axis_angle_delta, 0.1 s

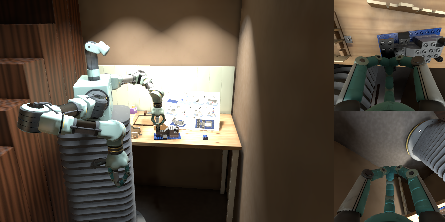R 150 -518 170, 0 -1 -100, 14 99 -1, 0, tips 0 -6 146, 7 6 146, -6 6 147. L 396 241 84, 0 1 -100, 95 31 0, 0, tips 0 6 132, 5 -3 132, -6 -3 132. Base. Camera 226 -1427 810, 13 93 -34, 99 -14 -1

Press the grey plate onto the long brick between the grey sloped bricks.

right position: -0.2 0.0 0.0; rotation: -0.42 -0.91 -0.04 0.1; thumb: 0.0 0.4 -0.1; index: -0.5 -0.2 -0.2; middle: 0.5 -0.3 -0.2
left position: -0.1 -0.1 0.5; rotation: -0.23 -0.96 -0.17 0.1; gripper: 1.6; thumb: 0.0 -1.7 -1.4; index: -2.2 1.3 -2.2; middle: 2.2 1.2 -2.2
base: 0.0 0.0 0.0
